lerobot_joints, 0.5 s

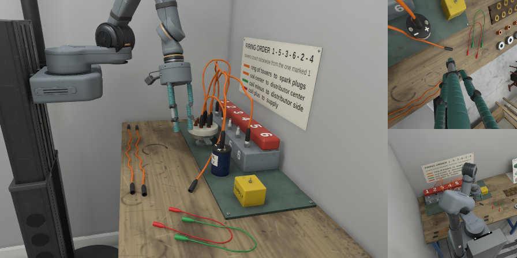R joints -8 52 22 146 -106 13 41, 389 -218 204, 4 -30 -95, 23 -93 30, 43. Torso joints 937. Base. Camera 174 -991 515, 29 88 -37, 95 -31 3
{"j1.pos": -8.3, "j2.pos": 51.6, "j3.pos": 22.3, "j4.pos": 146.3, "j5.pos": -105.9, "j6.pos": 12.7, "j7.pos": 41.5, "grip.pos": 34, "t1.pos": 937.4, "forward.pos": 0.0, "left.pos": 0.0, "turn_left.pos": 0.0}

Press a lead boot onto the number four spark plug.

{"j1.pos": 4.5, "j2.pos": 26.0, "j3.pos": 40.8, "j4.pos": 126.5, "j5.pos": -69.7, "j6.pos": 28.6, "j7.pos": 5.2, "grip.pos": 34, "t1.pos": 937.8, "forward.pos": 0.0, "left.pos": 0.1, "turn_left.pos": 0.0}
